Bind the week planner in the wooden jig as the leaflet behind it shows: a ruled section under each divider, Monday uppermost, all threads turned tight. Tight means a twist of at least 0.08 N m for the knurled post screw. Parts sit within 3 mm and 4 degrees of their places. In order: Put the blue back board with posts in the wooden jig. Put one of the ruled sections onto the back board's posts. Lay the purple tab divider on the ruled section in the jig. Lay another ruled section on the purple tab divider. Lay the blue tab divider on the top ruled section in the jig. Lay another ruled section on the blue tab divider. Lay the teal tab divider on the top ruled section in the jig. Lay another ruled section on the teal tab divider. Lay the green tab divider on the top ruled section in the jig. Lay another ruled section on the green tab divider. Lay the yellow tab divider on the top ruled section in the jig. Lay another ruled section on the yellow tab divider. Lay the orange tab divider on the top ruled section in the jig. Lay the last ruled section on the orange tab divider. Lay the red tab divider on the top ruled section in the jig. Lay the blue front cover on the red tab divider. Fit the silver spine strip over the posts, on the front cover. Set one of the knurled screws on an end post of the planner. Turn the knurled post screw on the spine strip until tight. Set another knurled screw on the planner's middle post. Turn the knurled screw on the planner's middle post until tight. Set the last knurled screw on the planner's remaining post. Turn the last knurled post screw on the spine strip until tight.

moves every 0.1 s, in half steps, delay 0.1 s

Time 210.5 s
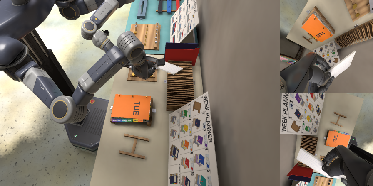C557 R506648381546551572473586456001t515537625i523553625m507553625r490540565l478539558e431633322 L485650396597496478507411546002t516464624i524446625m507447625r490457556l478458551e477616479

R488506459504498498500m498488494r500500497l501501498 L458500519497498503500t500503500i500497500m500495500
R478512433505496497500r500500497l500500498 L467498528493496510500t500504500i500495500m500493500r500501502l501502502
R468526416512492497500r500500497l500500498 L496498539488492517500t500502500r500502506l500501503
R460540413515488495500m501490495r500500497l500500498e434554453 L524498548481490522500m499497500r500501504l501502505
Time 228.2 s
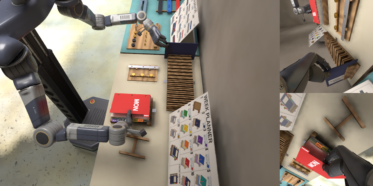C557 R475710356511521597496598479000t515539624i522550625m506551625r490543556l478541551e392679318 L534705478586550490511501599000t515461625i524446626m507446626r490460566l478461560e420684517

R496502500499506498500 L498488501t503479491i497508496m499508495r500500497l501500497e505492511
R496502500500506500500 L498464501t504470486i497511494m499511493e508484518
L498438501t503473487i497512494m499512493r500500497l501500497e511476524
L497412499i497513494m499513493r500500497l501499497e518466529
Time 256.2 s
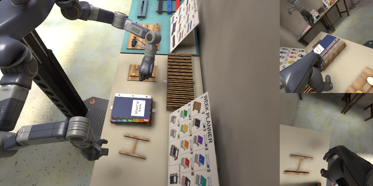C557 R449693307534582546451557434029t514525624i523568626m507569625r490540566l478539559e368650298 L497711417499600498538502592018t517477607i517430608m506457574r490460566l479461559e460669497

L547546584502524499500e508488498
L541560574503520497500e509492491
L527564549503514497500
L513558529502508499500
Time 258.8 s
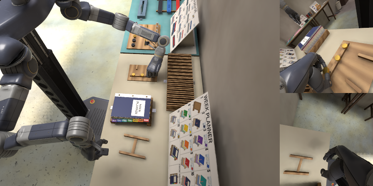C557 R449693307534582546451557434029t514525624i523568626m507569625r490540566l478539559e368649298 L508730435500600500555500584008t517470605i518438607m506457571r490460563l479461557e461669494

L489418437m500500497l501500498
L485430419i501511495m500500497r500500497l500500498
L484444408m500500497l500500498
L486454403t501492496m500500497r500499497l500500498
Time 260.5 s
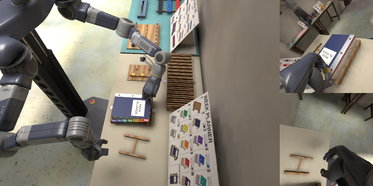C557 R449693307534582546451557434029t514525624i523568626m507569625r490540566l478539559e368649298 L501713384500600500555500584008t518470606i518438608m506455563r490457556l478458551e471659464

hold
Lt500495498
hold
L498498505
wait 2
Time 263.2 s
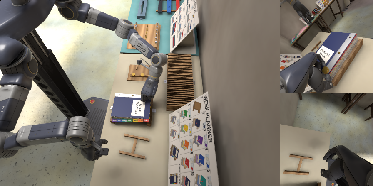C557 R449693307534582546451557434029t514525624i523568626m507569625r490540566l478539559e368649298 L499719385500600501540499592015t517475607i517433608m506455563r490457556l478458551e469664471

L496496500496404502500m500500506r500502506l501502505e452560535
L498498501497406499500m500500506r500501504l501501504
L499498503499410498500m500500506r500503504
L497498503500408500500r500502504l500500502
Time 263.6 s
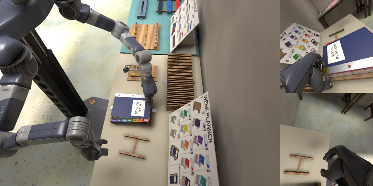C557 R449693307534582546451557434029t514525624i523568626m507569625r490540566l478539559e368649298 L498718385500600500469500595015t517474607i517432608m506456570r490459561l479460555e460676481

L497500503500404500500
L499500503500402500500t500499499m500500501l500500502
L499500503503398501500r500499501l500500502
L497500503503396501500r500499501e505496416
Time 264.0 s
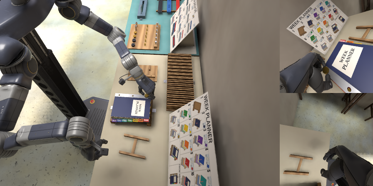C557 R449693307534582546451557434029t514525624i523568626m507569625r490540566l478539559e368649298 L498718386500600499415500552015t517474607i517432608m506456574r490461565l478460557e454683475

L496502502502396499500
L497500503502396499500l501500501
L495500504503396501500e501466396
L496500502503396501500t500495500i500505499
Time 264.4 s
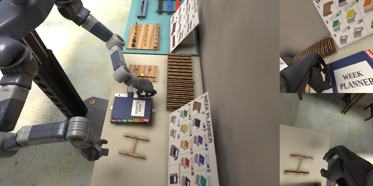C557 R449693307534582546451557434029t514525624i523568626m507569625r490540566l478539559e368650298 L498718386500600498402500478014t517473606i517432608m506456574r491460565l479461559e454681456

L496498502503396501500
L492498502501420502500t500500501i500505500
L495498503501460502500t501499499i501502499
L497498503500512500500t501493497i501508496m500500497r499500498l500500498
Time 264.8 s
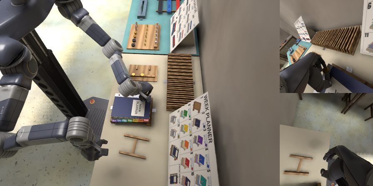C557 R449693307534582546451557434029t514525624i523568626m507569625r490540566l478539559e368649298 L498718385500600500441500419009t517471607i517436608m506456574r491460566l479460559e453672436

L499498503500562500500t501487494i502512493r500500497e511528557
L500498504500590500500t501487494i502513493m500500497r500500497l500500497
L500498504500598500500t502486494i503515493m500500497r500500497
L499498503500598500500i503514493m500500497r500500497l501500498e505530592
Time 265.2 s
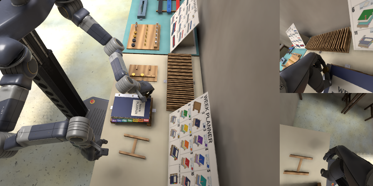C557 R449693307534582546451557434029t514525624i523568626m507569625r490540566l478539559e368649298 L498718386500600500417499444007t517469606i518437607m506456571r490460563l479460557e454677446

L499498503500598500500m500500497r500500497l501499498
L499498503499598498500t501488494i502513493m500500497r500500497l500499498
L498498501499598498500t501489495i501512494m500500497l500500498e499508580
L498500501500598500500t501490495i501511494m500500497r500499498l500500498
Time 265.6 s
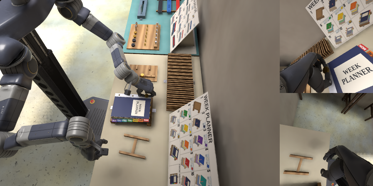C557 R449693307534582546451557434029t514525624i523568626m507569625r490540566l478539559e368649298 L498718386499600500401499515007t518469606i519437608m506456567r490460560l479460554e454683465

L498498501500598500500t501491496i501510495m500500497r500499498l500499498
L498498501499596498500m500499498e520474548
L498500501499594498500r499499499l500499499
L499500503500594500500t502492497i502509496m500499499
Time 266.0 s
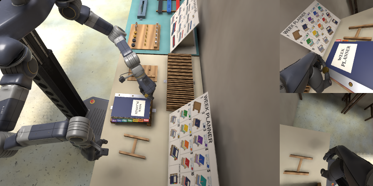C557 R449693307534582546451557434029t514525624i523568626m507569625r490540566l478539559e368649298 L498718386500600501436499577007t517469606i518437608m506456564r491459557l479459552e456680479

L498500501500592500500t501492497r499499499
L498500501500594500500r500498499l500500499
L498500501501596502500
L498500501501598502500
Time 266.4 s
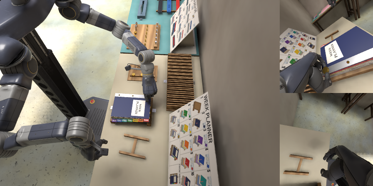C557 R449693307534582546451557434029t514525624i523568626m507569625r490540566l478539559e368649298 L499718385500600501501499600008t518469606i518437608m506455563r490458556l478458551e463672478

L496498502498598501500
L496498502498584501500t500495498i500505498
L496498502498546501500t500499500i500501500
L496498502499500498500t500501500i500499500
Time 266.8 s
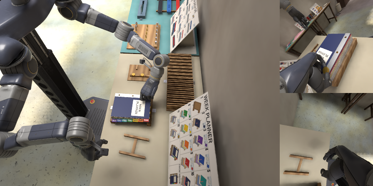C557 R449693307534582546451557434029t514525624i523568626m507569625r490540566l478539559e368649298 L498718385499600500564500577008t518469606i518437608m506455563r490457556l478458551e469662461

L497500503501448497500t499503501i500498500e491530557
L498502505502414499500t499504499i500497499
L498500505500402500500
L499498503497402499500t500501499i500498500e471540571
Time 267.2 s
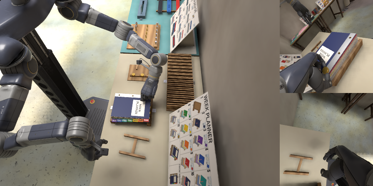C557 R449693307534582546451557434029t514525624i523568626m507569625r490540566l478539559e368649298 L498718385500600501540499592012t517472607i518435608m506455563r490457556l478458551e467667470

L498496501497406499500
L496498502497410499500m500501505r500502503l501502502
L496498502498412501500m500501506r500501503l501502505
L499498503500412500500m500500506r500502506l500501504
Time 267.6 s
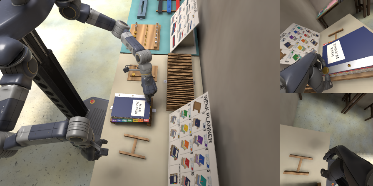C557 R449693307534582546451557434029t514525624i523568626m507569625r490540566l478539559e368649298 L498718386500600500471500596014t517473606i518433608m506455564r490457556l478459551e461675481

L499498503500408500500t500500501i499500500m500500506r500501504l500501503
L499498503500402500500m500500505l500500503
L499500503502400499500m500501504r500500502l500500503e492512435
L497500503502402499500r500500502
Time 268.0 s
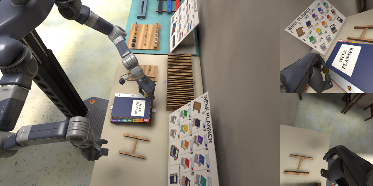C557 R449693307534582546451557434029t514525624i523568626m507569625r490540566l478539559e368649298 L498718386499600500417499555014t517473607i517433608m506456572r490459562l478461556e456681476

L497500503502402499500r500500502l501500502
L497500503502400499500r500500502e503482406
L497500503502400499500r500500502
L496498502501402502500t500496500i500503500
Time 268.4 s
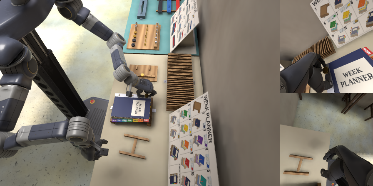C557 R449693307534582546451557434029t514525624i523568626m507569625r490540566l478539559e368649298 L498718386500600499401500485013t517473607i517433608m506457574r490459564l479461559e455680458

L496498502501402502500t500495500i500505500
L496498502501406502500
L495498503500438500500t500500499i500501499
Lt501494496i501506496m500500498r500500498l500500499
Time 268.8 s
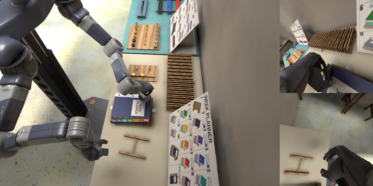C557 R449693307534582546451557434029t514525624i523568626m507569625r490540566l478539559e368649298 L498718386500600500436500423009t517470607i518436608m506457574r490459566l479461559e453673438

Lt502488494i503512494m500500497r500500497l500500497
L497498503t502487494i503514493m500500497
L497498503500504500500t502486494i503515493m500500497r500500497l501500497e507494501
L501498502500536500500m500500497r500500497e512512532
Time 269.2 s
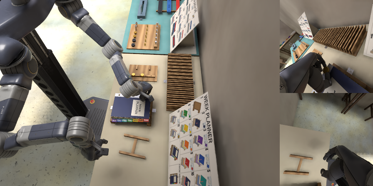C557 R449693307534582546451557434029t514525624i523568626m507569625r490540566l478539559e368649298 L498718386500600500444500417008t518469606i519436607m506457571r490459563l479461557e453672436

L501498502500576500500m500500497l501499498
L501500502500596500500m500500497r500500497l500500498
L501500502500598500500t501488494i500513493m500500497l500500498e507532592
L500500500500598500500m500500497r500499497l500500498
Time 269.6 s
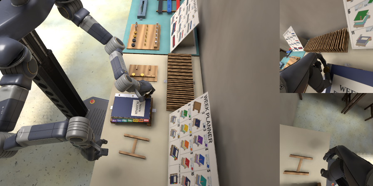C557 R449693307534582546451558434029t514525624i523568626m507569625r490540566l478539559e368650298 L498718386500600500413500450007t518469606i521436608m506457567r490459560l479460554e455677448

L500500500500598500500t501489495i500512494m500500497l500499498
L498500501500598500500m500499498e500512586
L498500501500598500500t501490495i501511494r499499499l500499499
L498500501500598500500m500499499l500499499
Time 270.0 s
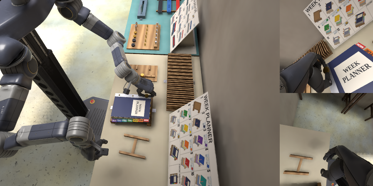C557 R449693307534582546451557434029t514525624i523568626m507569625r490540566l478539559e368649298 L498718386500600500402500522008t518469606i518436608m507456564r490459557l479459552e455682468

L496500502500596500500m500499499r499499499e513480558
L496500502500594500500r500499499
L496500502500592500500
L496500502500590500500
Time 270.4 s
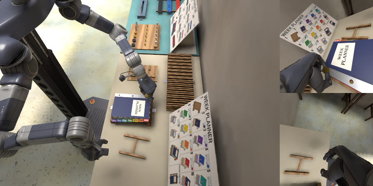C557 R449693307534582546451557434029t514525624i523568626m507569625r490540566l478539559e368649298 L499718386500600501441499581008t518469606i518436608m506455563r490458556l478458551e458678480

L498500501500588500500
L498500501501590502500
L496500502501594502500
L496500502500598500500
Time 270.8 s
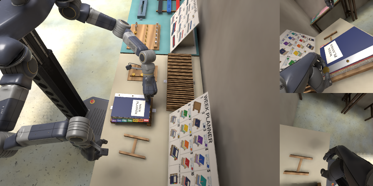C557 R449693307534582546451557434029t514525624i523568626m507569625r490540566l478539559e368649298 L499718385500600501504499600008t518469606i518436608m506455563r490457556l478458551e464670478

L496502502500600500500
L496500502498578501500t500494498i501506497
L496498502498538501500t500500501i500500501
L497500503500488500500t500502500i500498500
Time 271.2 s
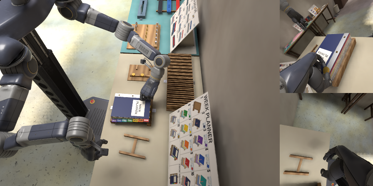C557 R449693307534582546451557434029t514525624i523568626m507569625r490540566l478539559e368649298 L499718385500600500566500575009t518469606i518436608m506455563r490457556l478458551e469661460

L498500505501440497500t500503500i500497500e491532570
L498500505501410497500i500497500
L497498503500402500500t500502500
L499498503498404501500
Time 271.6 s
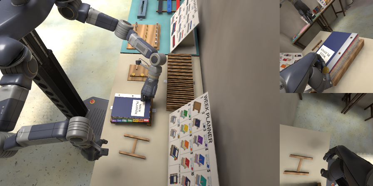C557 R449693307534582546451557434029t514525624i523568626m507569625r490540566l478539559e368649298 L498718385500600501536499593013t518472606i518434608m506455563r490457556l478458551e467666471

L498498501497408499500t499501500m500501505r500500503l500501504e476528548
L496498502497410499500m500501506r500501504l500501503
L497498503498410501500m500500506r500502507l501502505
L497498503500410500500m500500506r500501504l500500503
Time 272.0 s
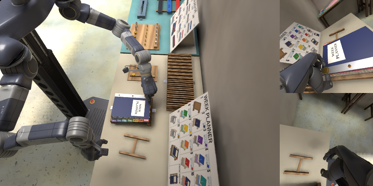C557 R449693307534582546451558435029t514525624i523568626m507569625r490540566l478539559e368650298 L498718385500600500468500595014t518474606i518433608m506456567r490458559l478459553e462674482

L499498503500406500500m500500505r500499503l500500503
L499498503500402500500m500501504r500500502l500500502
L499500503502402499500r500500502e495510432
L499500503502402499500l500500501
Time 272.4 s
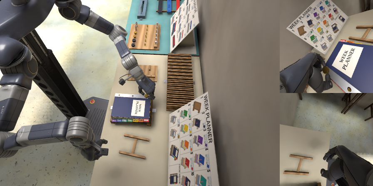C557 R449693307534582546451557434029t514525624i523568626m507569625r490540566l478539559e368649298 L498718386499600499415500552014t517474606i518433608m506456573r490458563l478460557e457680476

L499500503502400499500r500501501l501500501
L497500503503400501500r500501501e501482403
L497500503501400502500r500501501
R499498503 L496500502500402500500t500495500i500505500l500501501
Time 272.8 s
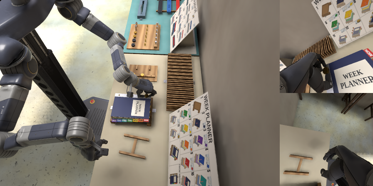C557 R449693307534582546451557434029t514525624i523568626m507569625r490540566l478539559e368650298 L498718386500600499402500481014t517474606i518433608m506457574r490459565l479460559e456679458

L495500503503402501500
L495498503503412501500i500505500e492452411
L495498503500446500500t500499499i500503498
L497498503500490500500t501494496i502508495m500500498r500500498l500499498
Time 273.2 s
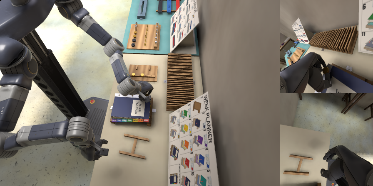C557 R449693307534582546451557434029t514525624i523568626m507569625r490540566l478539559e368649298 L498718386500600500438500422009t517470607i518436609m506457574r490460566l479461559e454672438

L500498504500542500500t502488494i503513492m500500497r500500497l501500497
L499498503500582500500t502487494i503514492m500500497r500500497l501499497
L500496504500596500500t502486494i503515493m500500497r500500497l501499497
L499496503500598500500i502514493m500500497r500500497e510526594
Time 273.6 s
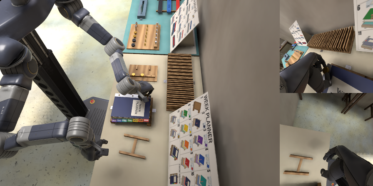C557 R449693307534582546451557434029t514525624i523568626m507569625r490540566l478539559e368649298 L498719386500600500421500438007t517470606i519437607m507457571r490460563l479461557e455675444

L501498502499598498500t501487495i500513494m500500497r500500497l500500498
L500498500500598500500t502489495i499512494m500500497r500500497l500500498
L499498503500598500500t502490495i501511494m500500497l500500498e502508585
L499498503500598500500t502491496i502510495m500500497r500499498l500499498
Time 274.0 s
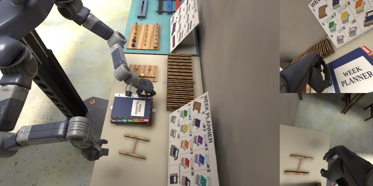C557 R449693307534582546451557434029t514525624i523568626m507569625r490540566l478539559e368649298 L498718386499600500400499507007t517469606i518438608m507457567r490460559l479460554e456680464

L499500503499596498500t501492496i502509495m500500497r500499498l500499498
L498500501499596498500t501493497i502508496m500499498e517478556
L498500501500594500500t500494497r499499499l500499499
L499500503501590502500t501494497i501508496m500499499
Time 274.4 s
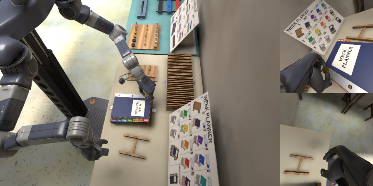C557 R449693307534582546451557434029t514525624i523568626m507569625r490540566l478539559e368650298 L498718386500600501431500572007t517469606i518437608m507456564r490459557l478459551e458678479

L498500501498588501500m500499499r500498499
L498500501498588501500i501509496
L498500501500592500500t501493497
L498500501500596500500
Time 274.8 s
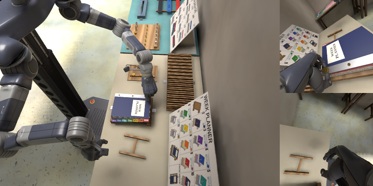C557 R449693307534582546451557434029t514525624i523568626m507569625r490540566l478539559e368650298 L498718385500600501490499600008t518469606i518437608m507455563r490457556l478458551e464671480

L498500501500598500500
L496500502500598500500
L496498502498570501500t500497499i501504499
L496498502498530501500t500501500i500499500
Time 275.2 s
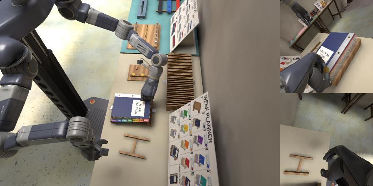C557 R449693307534582546451557434029t514525624i523568626m507569625r490540566l478539559e368650298 L498718385500600501559499581008t518469606i518437608m507455563r490457556l478458551e470662464

Lt500502500i500498500
Lt499503501i499497500
Lt499504501i499497500
Lt500502500
